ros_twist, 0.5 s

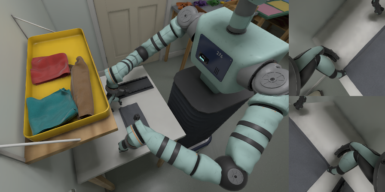R 535 -96 48, -35 4 -94, 93 16 -34, 43, tips 13 12 104, 18 67 105, 3 68 105. L 534 124 47, -37 -8 -92, -93 10 37, 40, tips 13 -13 104, 18 -65 105, 3 -67 106. Base. Camera 583 335 709, -26 -53 -80, -91 41 3

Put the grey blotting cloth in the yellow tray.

right_twist: {linear: {x: -0.023, y: 0.001, z: 0.042}, angular: {x: 0.06, y: -0.45, z: 0.26}}
right_gripper: {position: 0.044}
right_thumb: {thumb_x: 0.000, thumb_y: 0.000, thumb_z: 0.000}
right_index: {index_x: 0.000, index_y: 0.000, index_z: 0.000}
right_middle: {middle_x: 0.000, middle_y: 0.000, middle_z: 0.000}
left_twist: {linear: {x: -0.023, y: 0.001, z: 0.043}, angular: {x: -0.08, y: -0.41, z: -0.10}}
left_gripper: {position: 0.040}
left_thumb: {thumb_x: 0.000, thumb_y: 0.000, thumb_z: 0.000}
left_index: {index_x: 0.000, index_y: 0.000, index_z: 0.000}
left_middle: {middle_x: 0.000, middle_y: 0.000, middle_z: 0.000}
cmd_vel: {linear: {x: 0.000, y: 0.000}, angular: {z: 0.000}}
